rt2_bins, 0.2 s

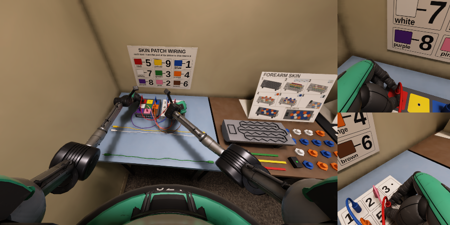R 612 -47 57, 56 29 -77, 43 -90 -2, 0, tips 16 35 125, 16 55 127, 7 45 64, -10 42 56, -22 41 51. L 680 193 58, 36 -52 -78, -86 -51 -6, 1, tips 17 -35 124, 16 -57 126, 6 -45 63, -10 -42 57, -22 -41 52. Base. Head 0 49. Camera 86 0 619, 64 0 -77, 0 -100 0

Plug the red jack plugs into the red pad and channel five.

0 128 129 133 128 128 128 245 127 112 131 125 146 132 128 129 132 127 128 131 128 128 131 129 128 132 128 128 128 249 128 131 129 128 125 129 128 128 128 128 129 129 128 128 128 128 128 128 128 128
